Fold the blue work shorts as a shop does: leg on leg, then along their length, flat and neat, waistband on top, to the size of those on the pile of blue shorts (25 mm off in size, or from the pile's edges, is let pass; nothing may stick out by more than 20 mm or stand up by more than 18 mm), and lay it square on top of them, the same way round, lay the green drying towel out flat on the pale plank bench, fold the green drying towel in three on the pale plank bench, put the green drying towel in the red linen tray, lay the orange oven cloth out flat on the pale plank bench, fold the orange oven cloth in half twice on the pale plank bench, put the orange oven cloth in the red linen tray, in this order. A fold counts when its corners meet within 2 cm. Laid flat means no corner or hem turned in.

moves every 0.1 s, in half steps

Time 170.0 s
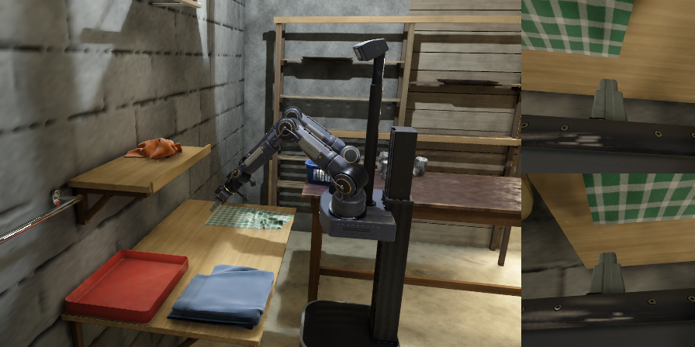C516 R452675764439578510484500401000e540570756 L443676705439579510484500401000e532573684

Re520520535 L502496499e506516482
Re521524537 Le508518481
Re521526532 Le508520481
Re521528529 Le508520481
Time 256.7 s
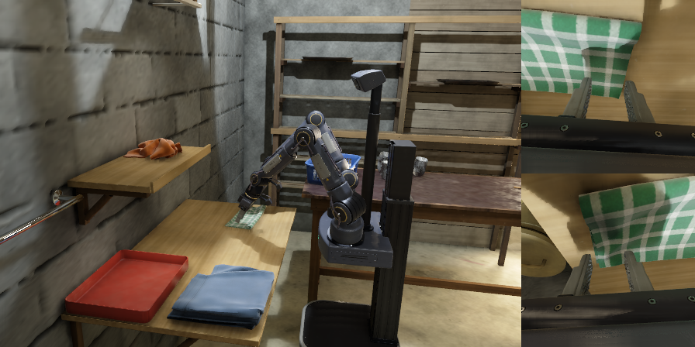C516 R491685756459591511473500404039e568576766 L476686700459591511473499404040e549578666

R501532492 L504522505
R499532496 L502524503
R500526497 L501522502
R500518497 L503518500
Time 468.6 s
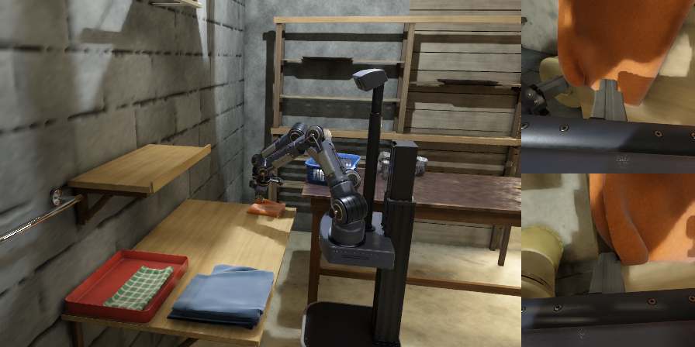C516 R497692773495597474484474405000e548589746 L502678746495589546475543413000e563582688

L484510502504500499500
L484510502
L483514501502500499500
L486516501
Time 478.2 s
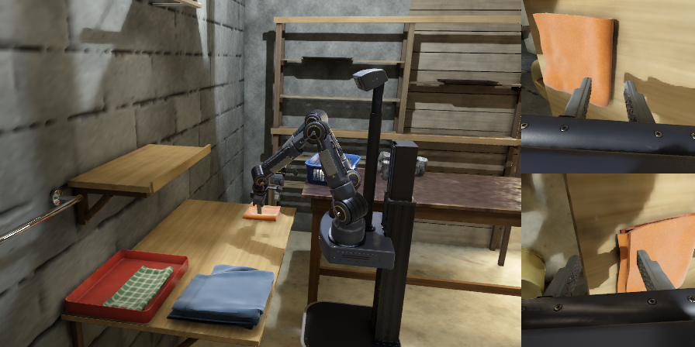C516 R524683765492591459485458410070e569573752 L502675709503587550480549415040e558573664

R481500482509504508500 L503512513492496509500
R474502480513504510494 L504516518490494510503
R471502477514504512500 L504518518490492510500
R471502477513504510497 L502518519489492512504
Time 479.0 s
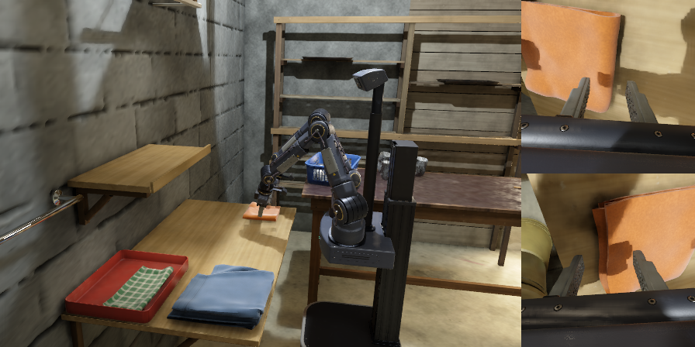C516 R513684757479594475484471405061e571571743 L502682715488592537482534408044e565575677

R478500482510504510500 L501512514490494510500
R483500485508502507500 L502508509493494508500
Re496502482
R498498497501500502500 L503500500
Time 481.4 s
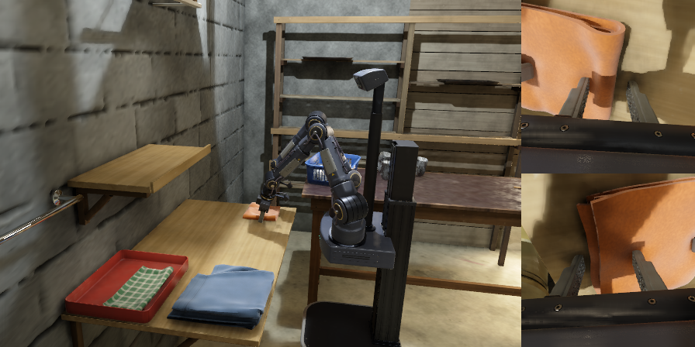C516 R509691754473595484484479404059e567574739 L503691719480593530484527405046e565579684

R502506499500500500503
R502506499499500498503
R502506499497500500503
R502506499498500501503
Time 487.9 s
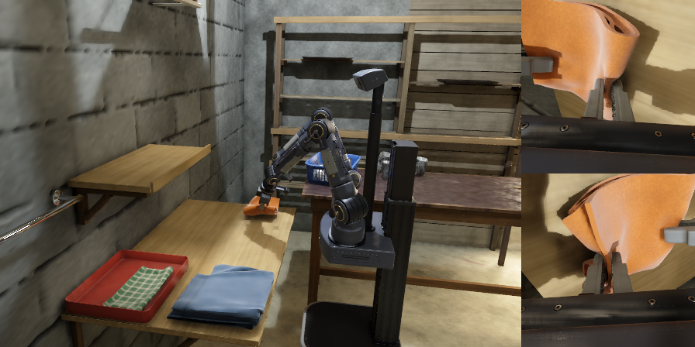C516 R506678747465585460485453413009e576570752 L502677722479585549485546413009e563572668

R482460484504500502500 L482462484497498502500
R477456477505502503500 L474456477497498502500
R472454471 L473456476497498505500
R471460467502502503500e507496467 L472462468
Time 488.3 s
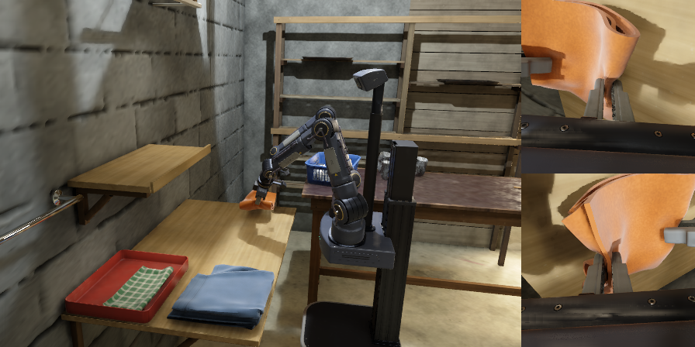C516 R501669742463585463485455412009e580568748 L497669718477585547485544412009e567570666

R471468464502500503500 L473466466498500504500
R473472460502500503500 L472472461
R472474456502502503500 L470474460498498501500e498498488
R473476453 L471478454498498501500e496498488
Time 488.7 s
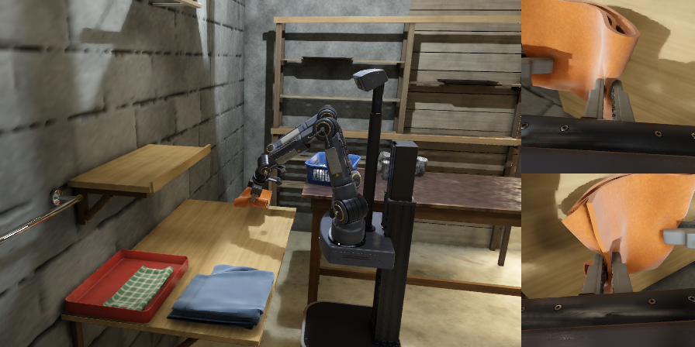C516 R496664735462585465485456411009e580568742 L492664711476585546485544411009e567569663

R470478450 L472478448498498504500e493498482
R472480446501500502500 L471480444e491496476
R472484443502500503500 L471484441e489498476
R475488446 L474490444
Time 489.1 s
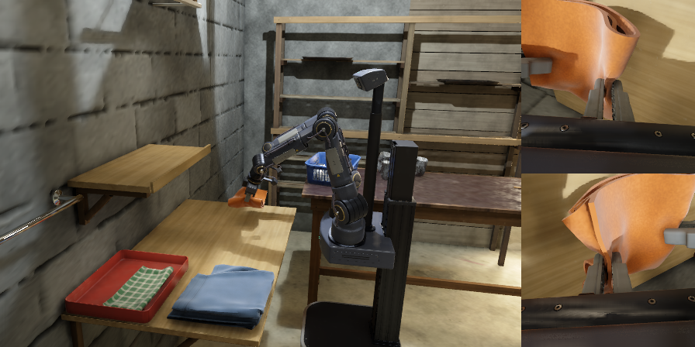C516 R489660724461585466485457411009e578568734 L485660700474585545485543411009e566568658

R479492451 L479492451498498501500
R483494460501500502500 L483494460
R489496470 L489496470
R496498485 L496498485
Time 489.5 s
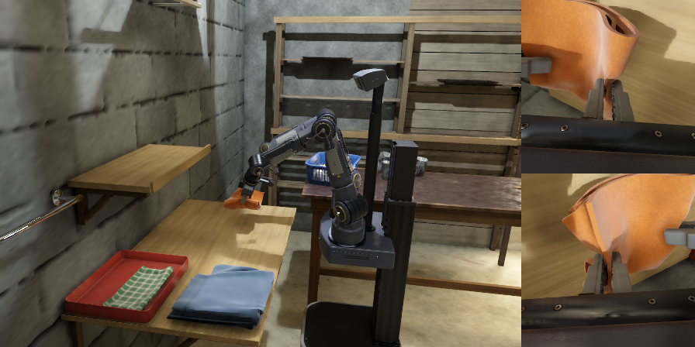C516 R485659716460585466485458411009e577570729 L481659691473585545485542411009e564568655

hold
hold
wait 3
R501498502
R502498503
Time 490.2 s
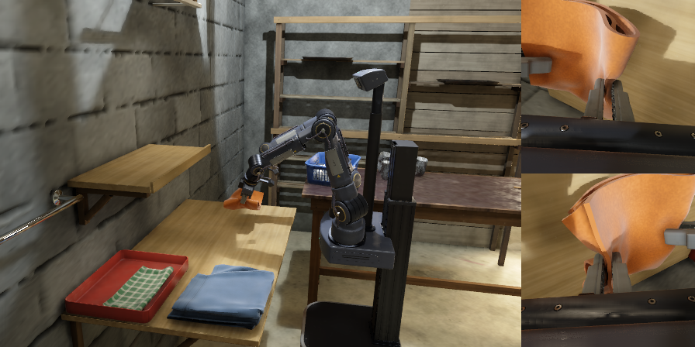C516 R485659715460585466485458411009e577570729 L481659691473585545485542411009e563568655

hold
hold
L502498499501500502500
hold
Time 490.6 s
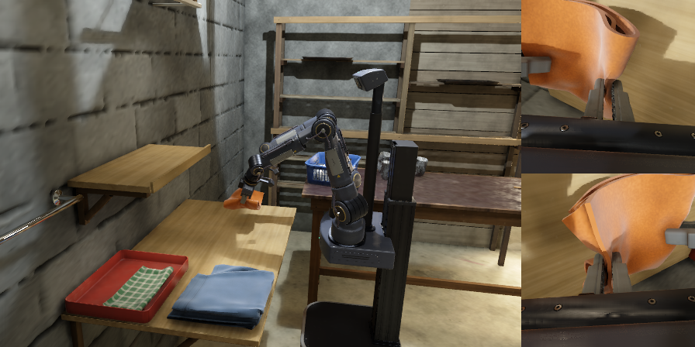C516 R485659716460585466485458411009e577570729 L481659691473585545485543411009e563568654

B500501500
B500505500
B500512500
B500519500
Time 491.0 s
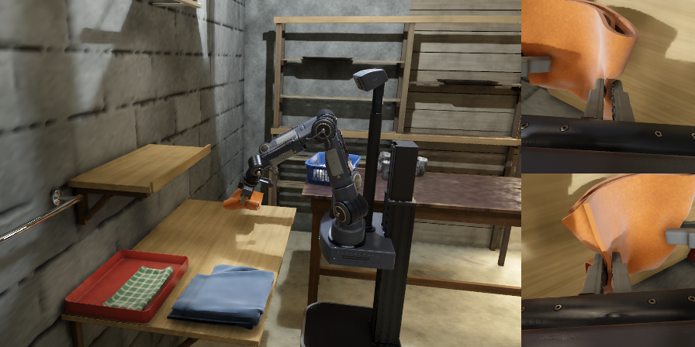C516 R485659713460585466485457411009e576570727 L481659688473585545485542411009e563568652

R500498497 B500526500
B500533499
B500540499
B500547499
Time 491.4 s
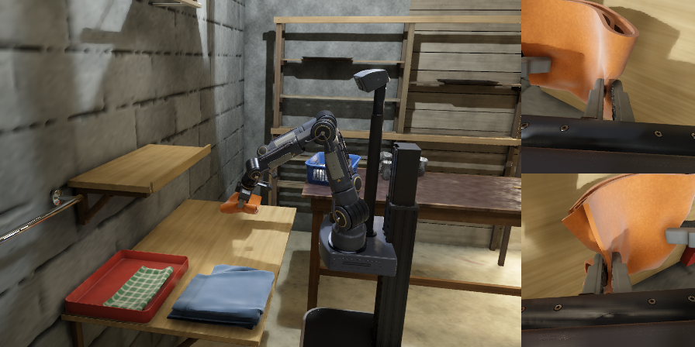C516 R482659699460585466485457411009e574570714 L478659674473585545485543411009e561568639

B500552500
B500558500
B500562499
B500567499
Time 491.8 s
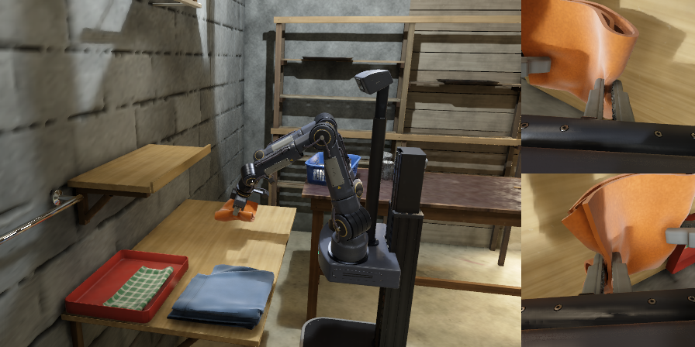C516 R478659675460585466485458411009e570570692 L474659651473585545484543411009e557568617

B500570499
B499573499
B499574499
B500576500
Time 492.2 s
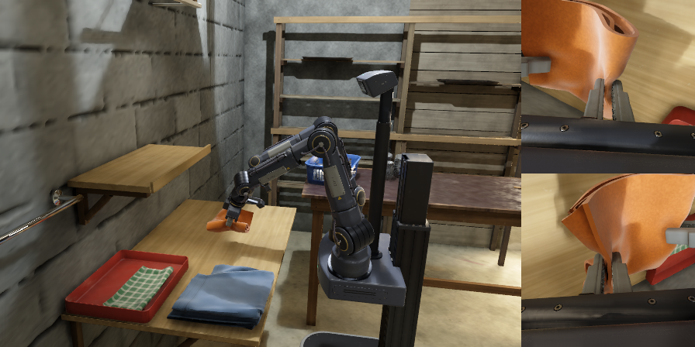C516 R474659650460585466485458411009e566570663 L470659625473585545484543411009e552568588

B500577500
B500576499
B500577499
B500576499
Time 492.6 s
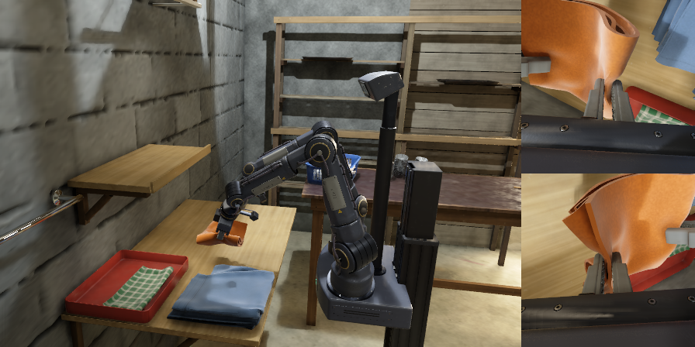C516 R469659619460585467484458411009e560570632 L465659594473585545484543411009e547568557

B500574499
B500571499
B500566500
B500562499
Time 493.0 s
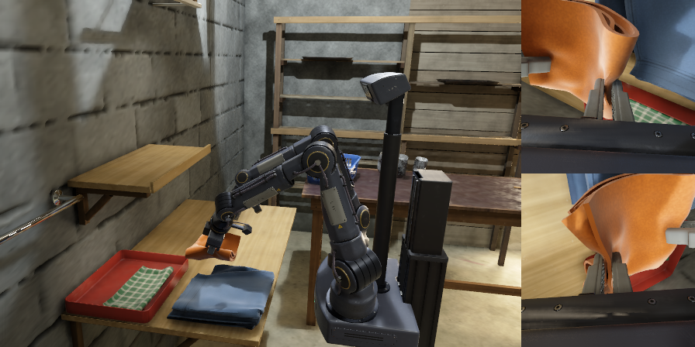C516 R463659587459585467484458411009e555570603 L459659562473585546484543411009e542568528

B500556499
B500552499
B500547500
B500540500
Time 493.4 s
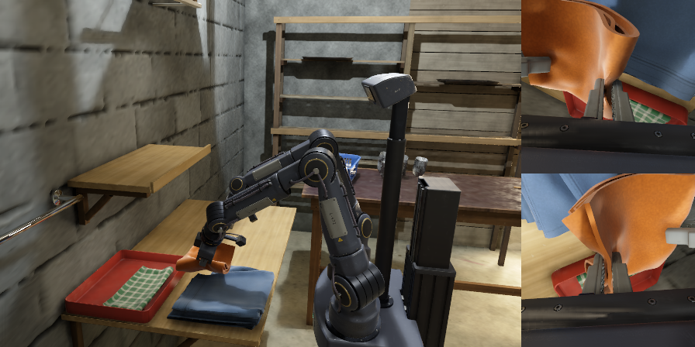C516 R460659567459585467484458411009e552570582 L455659543473585546484543411009e538568507

B499534500
B499527499
B500520500
B501512500
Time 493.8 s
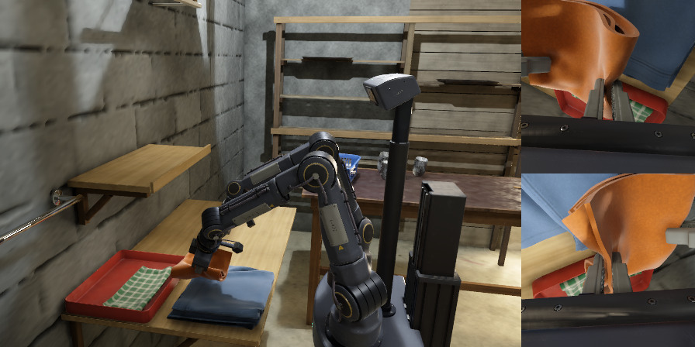C516 R458659557459585467484458411009e550570570 L454659532473585546484543411009e536568496

hold
hold
hold
hold
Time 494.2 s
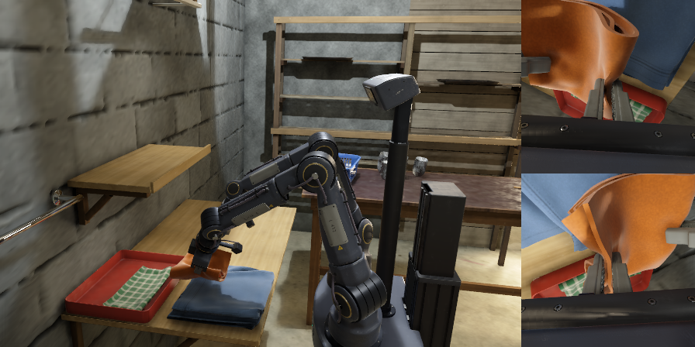C516 R458659557459585467484458411009e550570569 L454659532473585546484543411009e535568495

hold
hold
R496498501 L496498501
R487498500500502503500 L487498500500498503500
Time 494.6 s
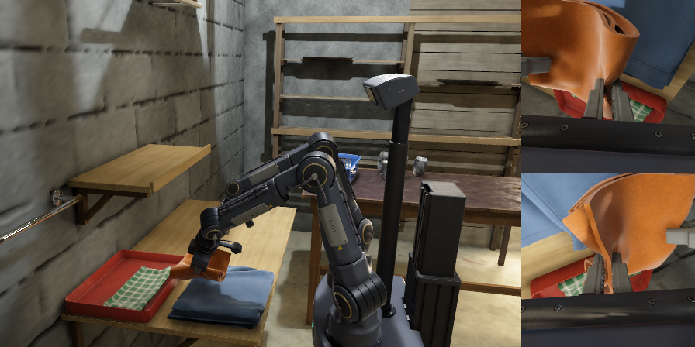C516 R457659557459585467484458411009e549570569 L453659532473585546484543411009e535568495

R474498500501502504500 L476498501499498506500
R467498501501502507500 L467498501499498506500
R459498500501502507500 L459498500499496508500
R456498499501504507500 L456498502499496508500
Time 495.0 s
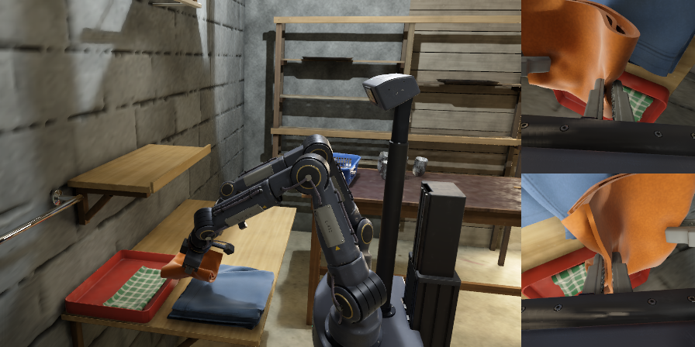C516 R451659557456584467484457411009e545572569 L447659532469584545484542411009e532570497

R453498499502504509500 L453498502499496508500
R452498500500504510500 L452500500499496508500
R450498501500504510500 L450500499499494511500
R452498500500504510500 L453498502499494511500
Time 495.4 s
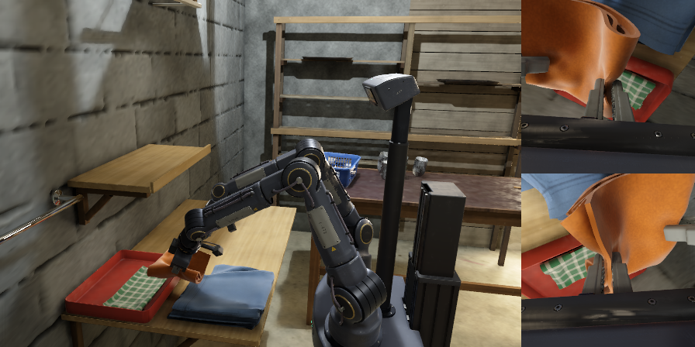C516 R439659557449581469484456411009e539576568 L435659533462582543484540410009e527573499

R452498500502502509500 L453498502499496508500
R452498500501502507500e467524488 L452498500501496507500
R452500500501504507500e466528486 L450500499501496507500e468524515
R453500499501504507500e470526491 L452500500501496507500e471524515
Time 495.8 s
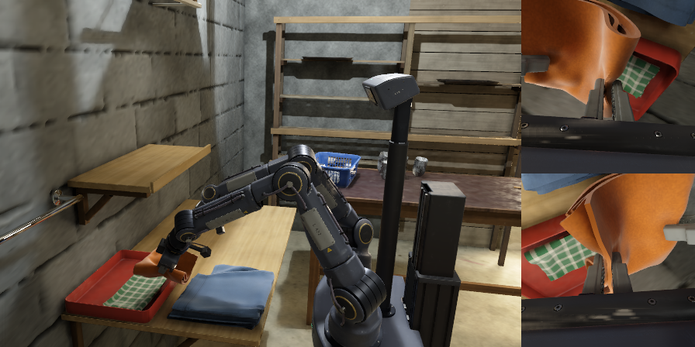C516 R430659557446579471485456411009e533580566 L426659533458580542485539409009e521577501

R453500499501504507500e469528494 L453500502501498507500e469526512
R453500499501502507500e467528493 L452500500502498509500e468524508
R453504502502502509500 L453502499502496509500
R453502502502504509500 L454504500
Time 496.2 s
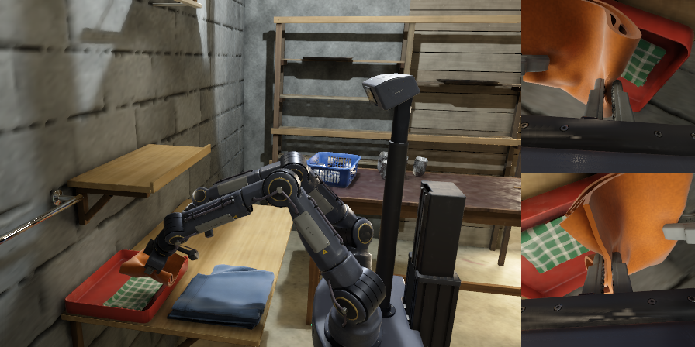C516 R419660557441576473485456411009e527586564 L414660533452577542484539409009e515582503

R456506502 L454504500501498504500
R456508499 L456508499501498504500
R457514501 L459514500
R459520500 L458520502
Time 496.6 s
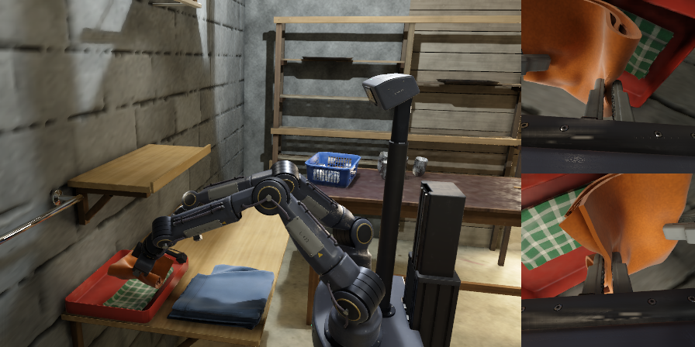C516 R410662557439575473485456411009e520593564 L406662533451576542484539409009e508588504

R463524504 L462526500500500500500
R467528503500500500500 L466528502499502498500
R471532502499498496500 L471532502498502494500
R476536501499496493500 L477536503498502491500
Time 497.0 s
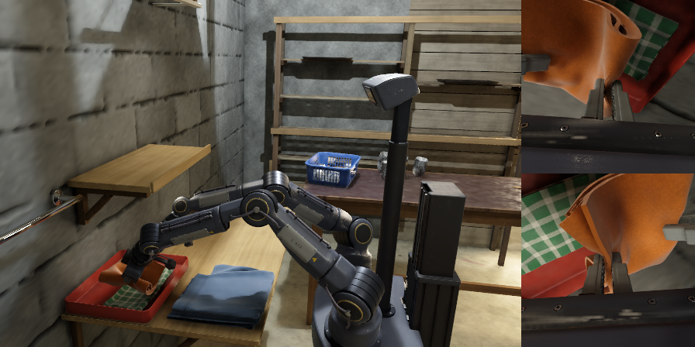C516 R402669557441576473484456411009e513602565 L398669533453578541485539409009e501597505

R480540503498494491500 L480542501498504491500
R482542504498494491500 L484544502500506490500
R490540503497494490500 L488540502500504490500
R494536502498494491500 L491534502498504491500
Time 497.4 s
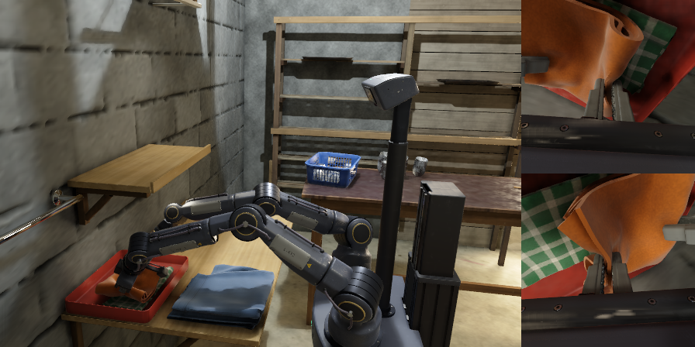C516 R398678558448580469485456411009e506613569 L394678534460581542484540409009e494607505

R498528501498496491500 L496526501498504491500
R498518501 L498518501498502494500
R500508500500498497500
R503502500
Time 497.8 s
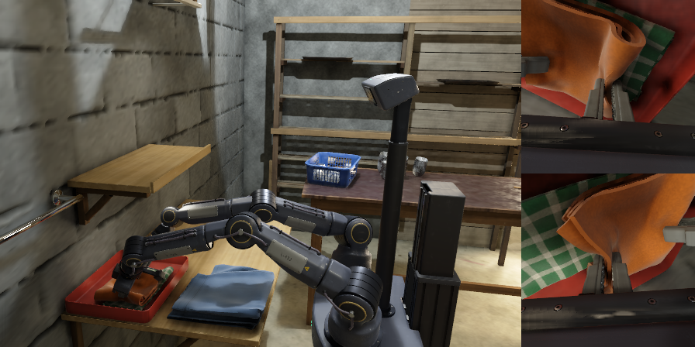C516 R398682558451581468485456411009e504620571 L393682534464583542485539409009e491612505

L503498500500500500500
hold
hold
hold
R501500502 L503500500
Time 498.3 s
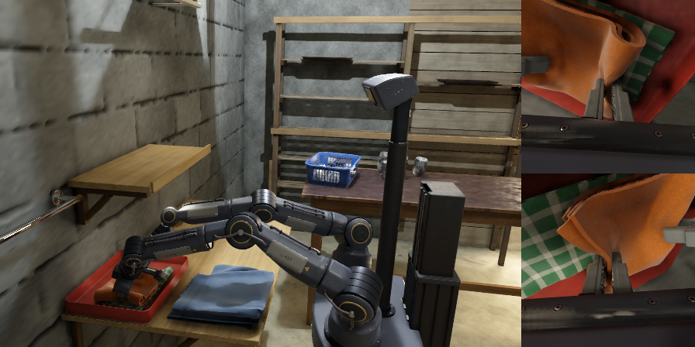C516 R398682558452581468485456411009e504620571 L394682534464583542485539409009e491613505

R501502502 L502502499
R501506504497500500500 L500506497502500499500
R501508504 L500508497
R501510504 L499510498503500500500
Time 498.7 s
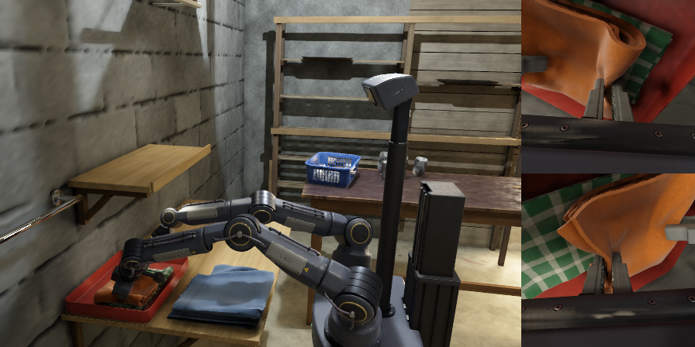C516 R397683559452581467485455412009e503621572 L393683533465583543485540410009e490614504

R501508502498500501500 L499510498
R502510503 L500510497
R502512503 L502510499
R503510500 L502510499
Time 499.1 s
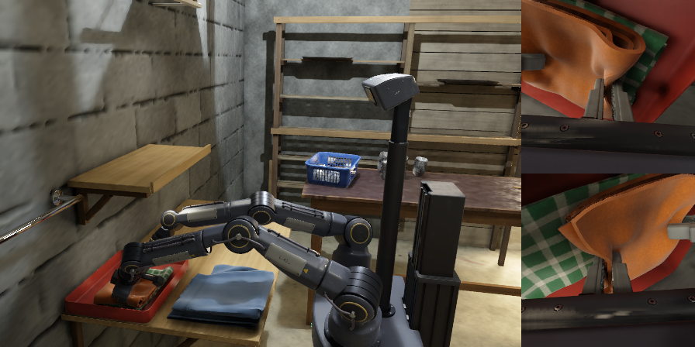C516 R397686559452581467485455412009e503622573 L393686533464583543485541410009e489615503

R503508500 L502510499
R503508500 L502508499
R503506500 L503506500
R503504500
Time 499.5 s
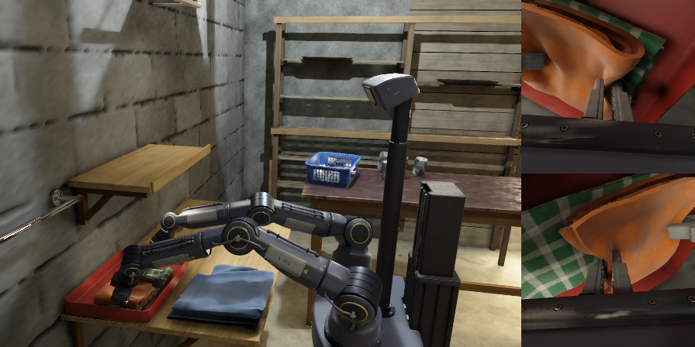C516 R397687559452581466485455412009e502623573 L393687533464583543485541410009e489616503

hold
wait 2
R501496502500500500510 L503500500500500500510
R501494502500500500518 L501498502
R501494504503500500500 L500496500497500500500
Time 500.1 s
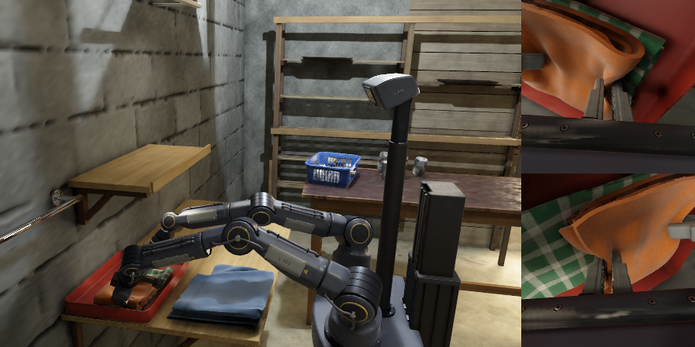C516 R397687559452581466485454412009e502623573 L393687533464583544485541410009e489616503

R502492509504500499528 L502494499496500501515
R503490510504500499500 L502492499494500502500
R506490511504500499509 L503490498494500502506
R505490509506500501500 L502490499493500501500
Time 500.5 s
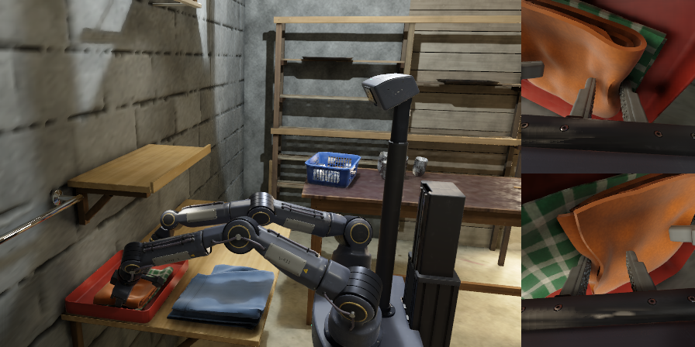C516 R397686561452582469485457411046e502623573 L392686533464584541484537409030e490616504

R505492509506500501509 L500490497494500499505
R503494510504500499500 L500494497496500501500
R506494511504500499509 L502496496494500502505
R505494509504500499500 L502496499494500502500
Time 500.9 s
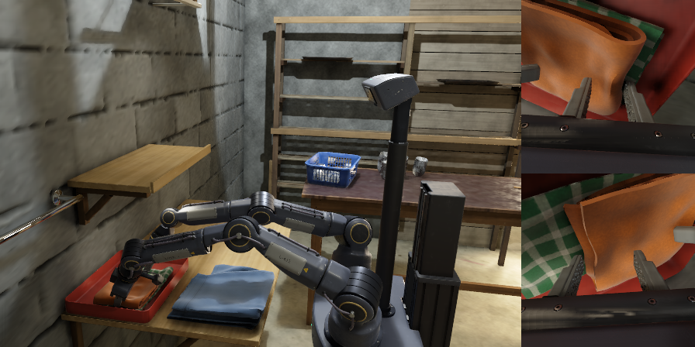C516 R397685563453583472485460409064e503622573 L392685532463585537484534407040e490615505

R505494509506500501500 L502496499493500501500
R503496510
R503496510504500499500 L503496500496500501500
R503496508
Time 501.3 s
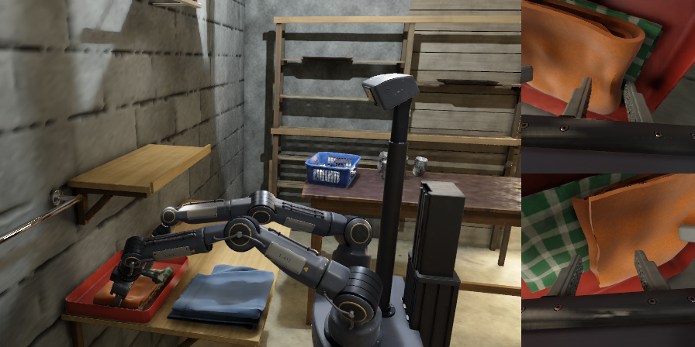C516 R398684565453584474485463408064e503622573 L392685532463586535484531406040e490616507

L503496500498500501500
hold
L502498499
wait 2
R504498499
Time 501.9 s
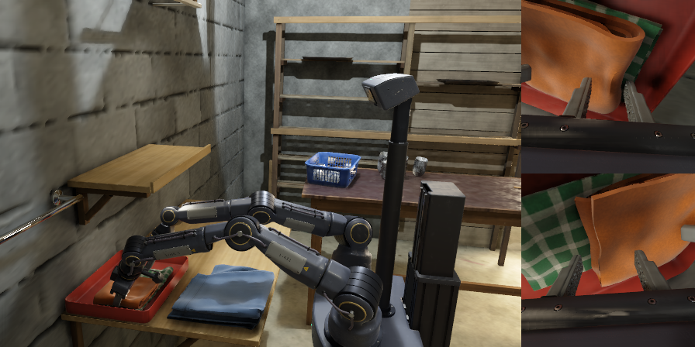C516 R398684566453585475484464408064e503622573 L392685532463587533484530406040e490616507

hold
hold
hold
R504490499501502502500 L504490499
R506482498501502504500 L507480499500500503500
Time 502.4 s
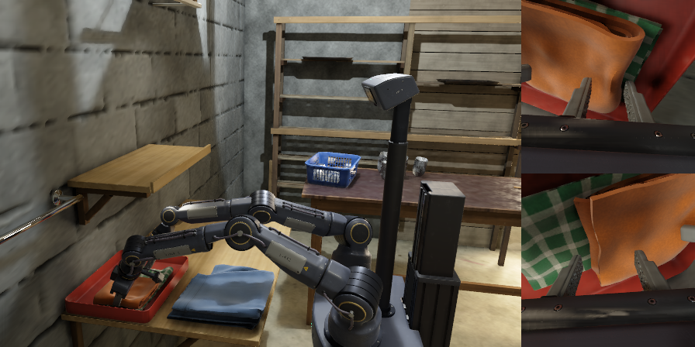C516 R398684565453585475484464408064e503621572 L392685532463587533484530406040e490615507

R509472498e509478485 L509468498499498506500e515480509
R513472500501502504505 L512464498499498506507e517474512
R518472501498500501500 L516464498499500506500
R524476504497498500509 L519468495498500504512
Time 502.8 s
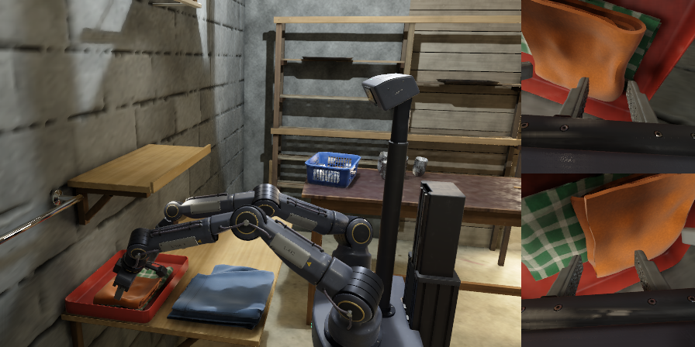C516 R400678565451583475485463408064e506615569 L394677531459585533483529406052e494609509

R532480511496498498500 L523472494497500502500
R538482513495500497514 L528476493496500501505
R544484516495500497500 L533478489496498501500
R546488517495498497500 L535482490496500501503
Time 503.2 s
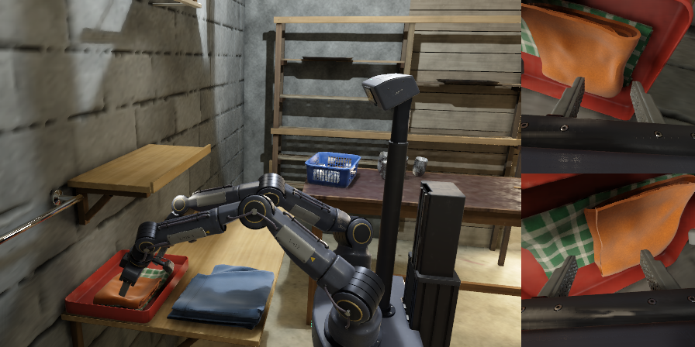C516 R408675568452583472484461409078e510606570 L400673529458586530484526405060e499601509

R544492516 L531488491497500502500
R534494514 L525494493
R521498507499500498500 L515498496
hold
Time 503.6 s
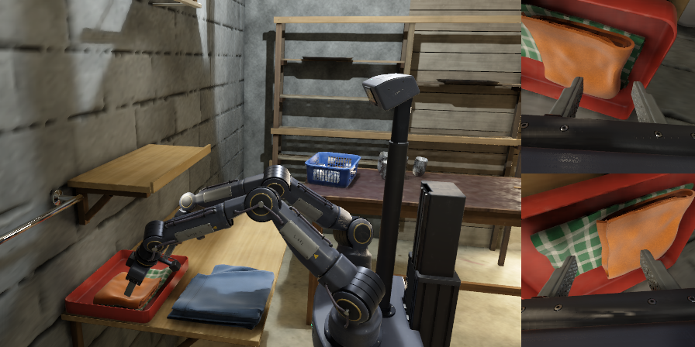C516 R414674570453583470485459410078e514599572 L404672528457585530483525405060e503596509

L503498500
hold
R503496500500500500503 L504496499499500498503
R513492500503500500500 L512494496497500500500
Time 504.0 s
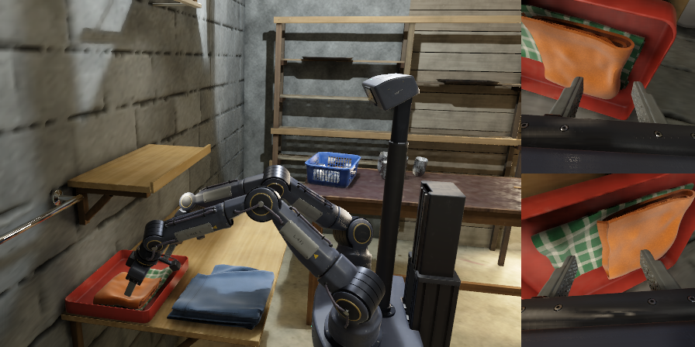C516 R414674570454583470484459410078e514599572 L404672528458586529483525404060e503596510

R526488500504500502506 L527488492497500502508
R541480500507500502500 L546480487495500504500
R554472503510502503503 L558476482494500505507
R566466506514502504500e556444474 L569472478491500505500e559448504
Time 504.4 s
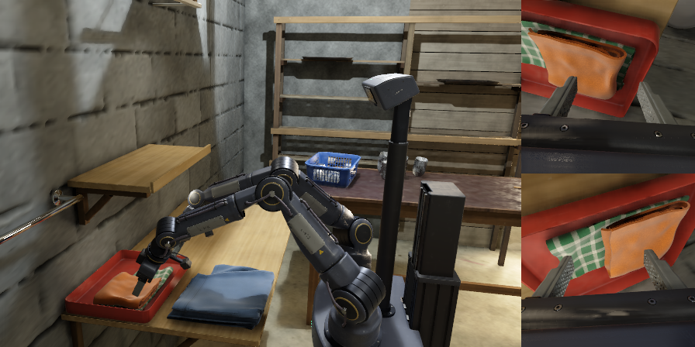C516 R421671570452584474485463408087e520591570 L411669526456586527483521404075e510588509

R574464510514502504504e563444473 L576468473491498505507e567448503
R577462513515502503500 L579466471490498503500
R576464516516502500505 L575466469488500502507
R579462519513500497500 L574466467489500499500
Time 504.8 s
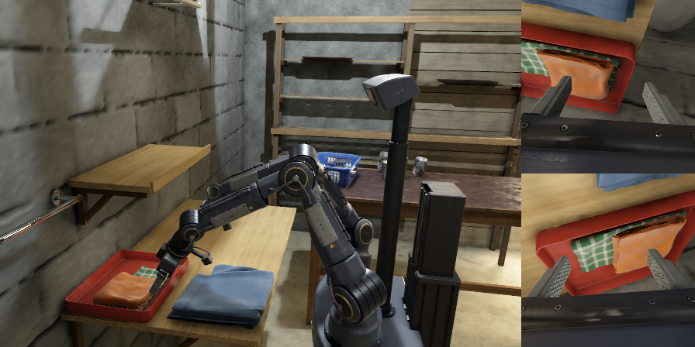C516 R438663573450585485484474405096e534580565 L428661519453586520483513402089e525577508

R581462525512500496505 L572466466490500497508
R580460531512500493500 L571466464489500496500
R580462533512500493505 L567464462488500494507
R578464537513500494500e563472496 L564466462488500494500e557478495
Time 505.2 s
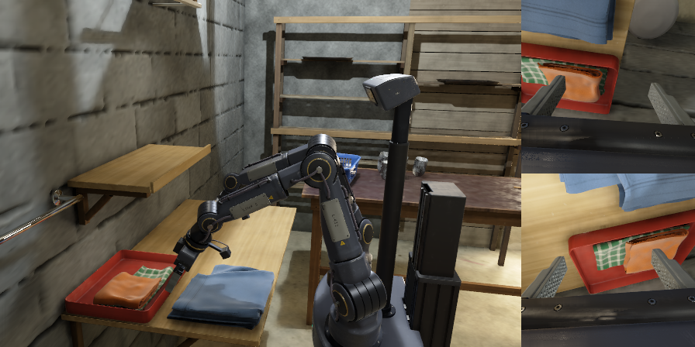C516 R454655579453588492484482403106e548571565 L442655512456589513483506402104e538570505

R581464541513500494504e566474496 L564466459491500495506e559480491
R579464542512500493500 L564466459491500495500e558480487
R578468543512500493500 L563468457491500495500
R576470544509500493500 L562472459492500493500
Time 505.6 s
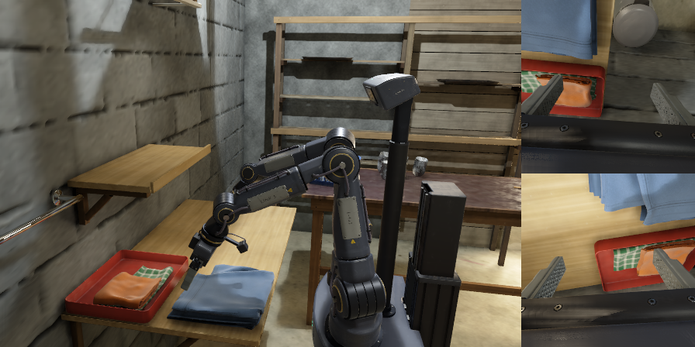C516 R470648588457590499483491402110e562566566 L455648503458591508483501401110e550565502

R576472544507500492500 L562472459
R577472549507500492500 L560472457498500494500
R575474550507500492500 L559474458498500494500
R575474553504500492500e556494519 L556476455498500494500
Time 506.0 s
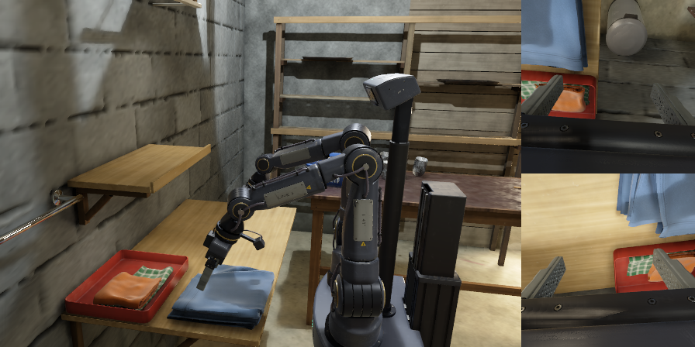C516 R485643598461592502483495402110e576563571 L467643495462592507483500401110e562563494

R572476552504500492500 L556476455499500493500
R564480549505500493500 L550480457
R556482545506500495500 L543482464499500496500
R544486536505500496500 L533488471498500497500
